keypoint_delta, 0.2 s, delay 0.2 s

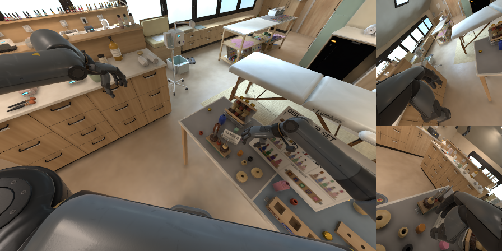R 323 573 323, 0 100 0, -88 -1 47, 36, tips 17 21 124, 26 73 125, 6 73 125, -15 73 121. L -305 335 455, 0 100 0, -25 0 -97, 62, tips 16 -7 124, 27 -86 125, 6 -86 124, -16 -86 121. Base. Camera 1579, 0 79 61, 100 0 0

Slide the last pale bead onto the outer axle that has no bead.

R504542469510499513490499484t500500500i500500500m500500500r500499500 L500500500499500496501500504t500500500i500500500m500499500r500500500 B500500500
